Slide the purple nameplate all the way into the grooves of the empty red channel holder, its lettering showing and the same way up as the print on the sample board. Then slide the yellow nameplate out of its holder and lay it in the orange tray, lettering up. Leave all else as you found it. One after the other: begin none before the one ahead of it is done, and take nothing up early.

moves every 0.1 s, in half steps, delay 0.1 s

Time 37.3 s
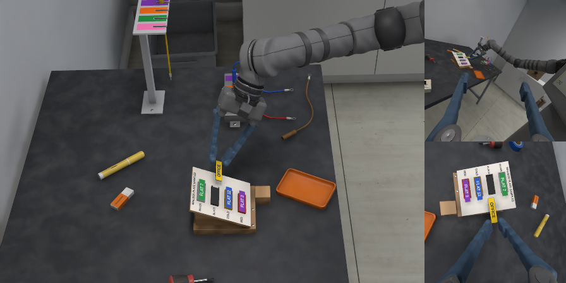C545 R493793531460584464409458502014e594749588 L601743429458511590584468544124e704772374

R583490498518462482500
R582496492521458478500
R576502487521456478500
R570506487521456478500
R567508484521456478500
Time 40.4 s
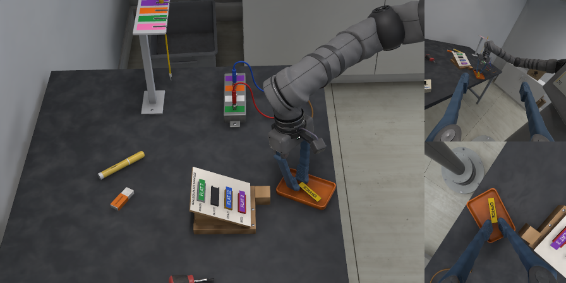C545 R537806522511599488427500432014e592747585 L601743429458511590584468544124e704772374

hold
hold
hold
R500500500500500500510
R500500500500500500506
hold
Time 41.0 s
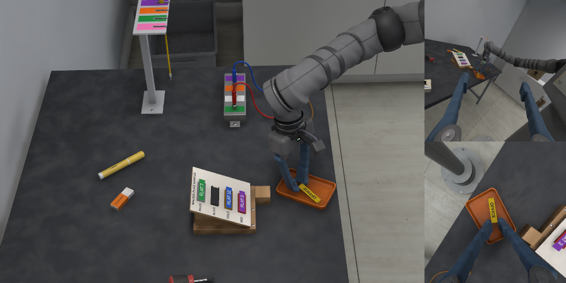C545 R537807522511599488427500432014e592747585 L601743429458511590584468544124e704772374

hold
R500492500
R500476500
R498446504497500496500
R495410507487500488500
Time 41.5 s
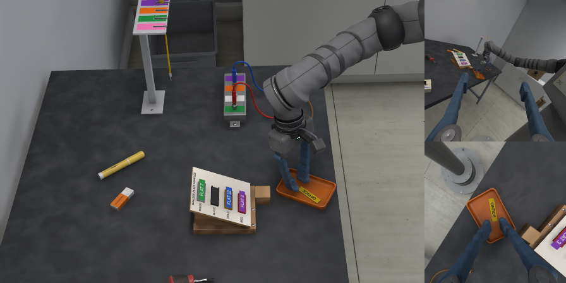C545 R537805522511599488427500432020e592746585 L601743429458511590584468544124e704772374

R491386511478500479540e478444511
R486376514469500472500
R484384516468500470500
R484396516471500474500
R486420514480500481500
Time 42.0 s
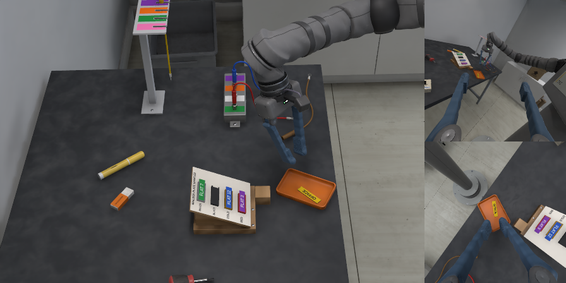C545 R535784525526593472426500432021e588736588 L601743429458511590584468544124e704772374

R491450509
R496478503495500495500
hold
hold
R500500500
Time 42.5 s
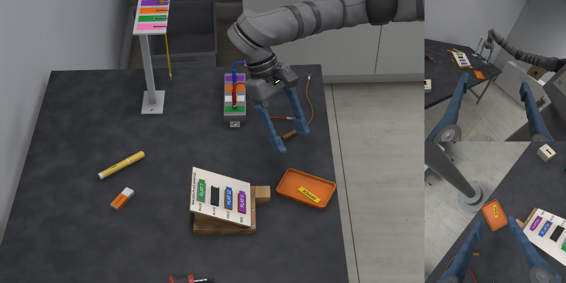C545 R533776526531589466426500432060e586730587 L601743429458511590584468544124e704772374

hold
hold
hold
hold
hold
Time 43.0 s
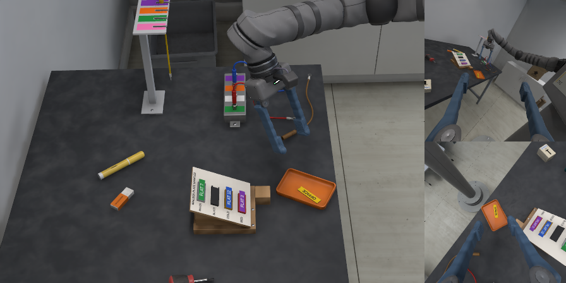C545 R533776526531589466426500432060e586730587 L601743429458511590584468544124e704772374

hold
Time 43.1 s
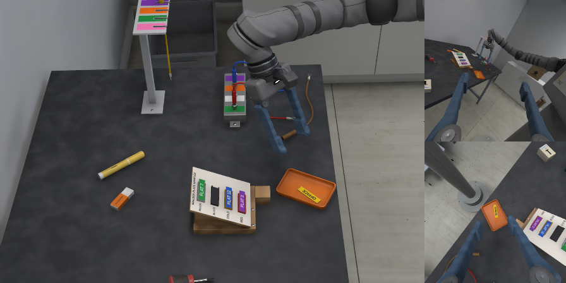C545 R533776526531589466426500432060e586730587 L601743429458511590584468544124e704772374

hold
hold
hold
hold
hold
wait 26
done
